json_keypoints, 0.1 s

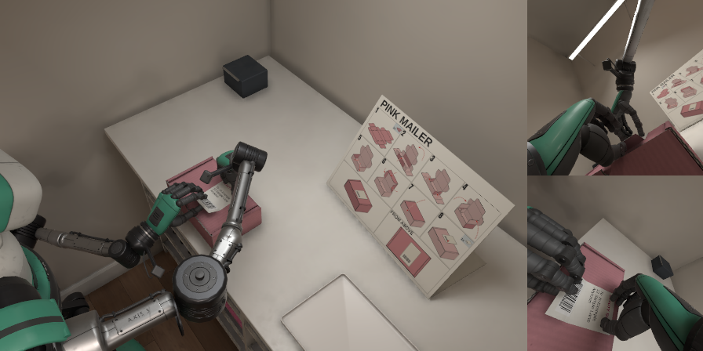R 613 61 889, 3 0 -100, 12 99 0, 33, tips 20 21 125, 21 69 126, 4 69 125, -13 69 121, -27 72 109. L 513 49 906, 94 9 -34, -34 -3 -94, 25, tips 15 -24 124, 20 -63 126, 4 -64 125, -13 -65 122, -27 -66 109. Base. Camera 226 -646 1820, 38 55 -75, 80 -59 -2
{"right": {"points": [609.5, 60.8, 1008.7, 610.2, 34.5, 888.6, 616.5, 87.0, 888.8], "thumb": [20.3, 21.2, 125.1], "index": [20.9, 69.4, 125.7], "middle": [4.1, 68.5, 125.3], "ring": [-12.8, 69.5, 121.5], "little": [-27.1, 71.6, 109.0]}, "left": {"points": [400.3, 38.3, 947.6, 504.8, 48.0, 885.3, 520.2, 49.2, 927.7], "thumb": [15.3, -23.5, 124.1], "index": [20.5, -63.4, 125.8], "middle": [4.4, -63.8, 125.3], "ring": [-12.7, -64.5, 121.7], "little": [-27.4, -66.3, 109.2]}, "base": [0.0, 0.0, 0.000]}

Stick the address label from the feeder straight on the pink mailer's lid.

{"right": {"points": [611.2, 59.1, 1001.0, 612.4, 33.6, 881.0, 618.6, 84.3, 881.2], "thumb": [12.7, 23.6, 125.1], "index": [20.9, 70.6, 126.0], "middle": [4.1, 68.9, 124.9], "little": [-27.2, 71.9, 109.0]}, "left": {"points": [382.7, 35.8, 950.4, 488.1, 45.4, 890.6, 501.6, 46.5, 927.5], "thumb": [14.3, -30.2, 123.1], "index": [20.4, -63.1, 125.8], "middle": [4.4, -63.5, 125.5], "little": [-27.4, -66.5, 109.2]}, "base": [-0.1, 0.0, 0.000]}
